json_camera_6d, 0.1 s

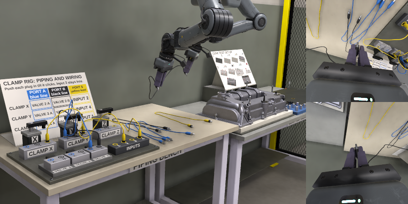R 192 -181 2065, -35 88 32, -32 21 -92, 12. L 26 -87 1702, -26 90 36, -51 19 -84, 12. Base. Camera 537, 2 -97 -22
{"right": {"position": [0.192, -0.181, 2.065], "rotation": [0.878, 0.430, -0.209, -0.320, 0.205, -0.925], "gripper": 0.012}, "left": {"position": [0.026, -0.087, 1.702], "rotation": [0.818, 0.405, -0.408, -0.511, 0.186, -0.839], "gripper": 0.012}, "base": [0.000, 0.000, 0.000]}

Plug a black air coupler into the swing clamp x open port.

{"right": {"position": [0.192, -0.181, 2.065], "rotation": [0.879, 0.430, -0.208, -0.319, 0.206, -0.925], "gripper": 0.000}, "left": {"position": [0.018, -0.099, 1.699], "rotation": [0.795, 0.471, -0.383, -0.512, 0.181, -0.840], "gripper": 0.000}, "base": [0.000, 0.000, 0.000]}
